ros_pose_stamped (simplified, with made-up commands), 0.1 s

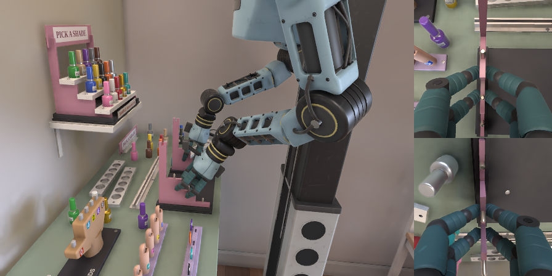R 233 -214 65, 29 1 -96, -1 100 1, 0, tips 18 -8 129, 19 8 130, -19 8 131, -19 -8 131. L 222 -9 69, 58 2 -82, 2 -100 -2, 0, tips 19 7 130, 19 -8 130, -19 -8 130, -19 7 130. Base. Camera 127 686 511, 5 -93 -37, -100 -8 6
right_pose: {position: {x: 0.2334, y: -0.2139, z: 0.0655}, orientation: {x: -0.005, y: 0.989, z: 0.007, w: 0.148}}
right_gripper: {position: 0.0000}
right_thumb: {thumb_x: 0.0185, thumb_y: -0.0077, thumb_z: 0.1295}
right_index: {index_x: 0.0186, index_y: 0.0076, index_z: 0.1304}
right_middle: {middle_x: -0.0186, middle_y: 0.0077, middle_z: 0.1306}
right_ring: {ring_x: -0.0186, ring_y: -0.0078, ring_z: 0.1305}
left_pose: {position: {x: 0.2221, y: -0.0092, z: 0.0691}, orientation: {x: -0.953, y: -0.005, z: -0.302, w: 0.011}}
left_gripper: {position: 0.0000}
left_thumb: {thumb_x: 0.0187, thumb_y: 0.0074, thumb_z: 0.1301}
left_index: {index_x: 0.0186, index_y: -0.0080, index_z: 0.1303}
left_middle: {middle_x: -0.0186, middle_y: -0.0080, middle_z: 0.1304}
left_ring: {ring_x: -0.0186, ring_y: 0.0075, ring_z: 0.1303}
base: {forward: 0.0000, left: 0.0000, turn_left: 0.000}

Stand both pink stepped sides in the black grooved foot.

right_pose: {position: {x: 0.2329, y: -0.2141, z: 0.0548}, orientation: {x: -0.005, y: 0.989, z: 0.011, w: 0.149}}
right_gripper: {position: 0.0004}
right_thumb: {thumb_x: 0.0186, thumb_y: 0.0114, thumb_z: 0.1185}
right_index: {index_x: 0.0186, index_y: -0.0254, index_z: 0.1072}
right_middle: {middle_x: -0.0186, middle_y: -0.0258, middle_z: 0.1071}
right_ring: {ring_x: -0.0186, ring_y: 0.0251, ring_z: 0.1073}
left_pose: {position: {x: 0.2219, y: -0.0077, z: 0.0592}, orientation: {x: -0.954, y: -0.005, z: -0.301, w: 0.009}}
left_thumb: {thumb_x: 0.0186, thumb_y: -0.0130, thumb_z: 0.1182}
left_index: {index_x: 0.0186, index_y: 0.0246, index_z: 0.1067}
left_middle: {middle_x: -0.0186, middle_y: 0.0240, middle_z: 0.1082}
left_ring: {ring_x: -0.0186, ring_y: -0.0237, ring_z: 0.1088}
base: {forward: 0.0000, left: -0.0001, turn_left: 0.000}
